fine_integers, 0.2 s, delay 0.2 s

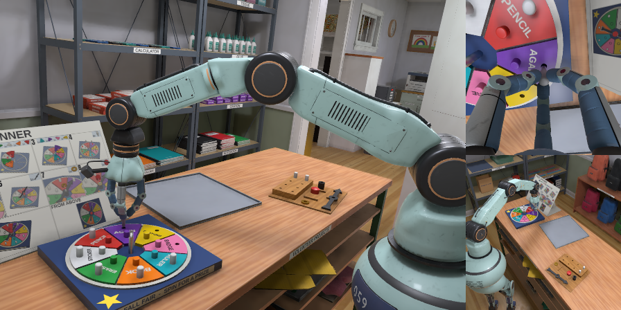R 583 -325 79, 1 0 -100, -16 -99 0, 8, tips 0 -12 146, 11 6 146, -11 6 146. Base. Camera 570 582 502, -26 -93 -27, -97 24 10
58281,-32516,7861,-31311,2503,-131,838,0,-1152,14603,1115,646,14605,-1063,592,14625,0,0,0

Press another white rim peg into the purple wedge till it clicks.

58192,-32534,6369,-31307,2500,-195,0,0,248,13865,-705,-336,13472,682,-465,13466,2,-3,0
